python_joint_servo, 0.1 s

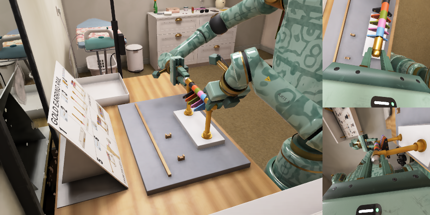R joints 20 63 -44 76 -49 100 -59, 367 -301 1012, 3 100 1, -1 1 -100, 25. L joints 46 13 -58 106 88 -96 9, 373 -83 1015, -2 -58 -81, -100 3 0, 24. Torso joints 424. Base. Camera 732 465 1387, -28 -81 -51, -94 34 -2
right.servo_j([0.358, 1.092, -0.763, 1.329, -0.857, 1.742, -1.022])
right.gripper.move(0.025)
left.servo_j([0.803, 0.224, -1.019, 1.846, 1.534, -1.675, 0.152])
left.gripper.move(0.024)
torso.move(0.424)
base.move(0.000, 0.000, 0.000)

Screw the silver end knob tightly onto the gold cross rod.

right.servo_j([0.425, 1.118, -0.881, 1.326, -0.792, 1.723, -0.537])
right.gripper.move(0.022)
left.servo_j([0.797, 0.224, -1.018, 1.844, 1.529, -1.671, 0.146])
left.gripper.move(0.015)
torso.move(0.426)
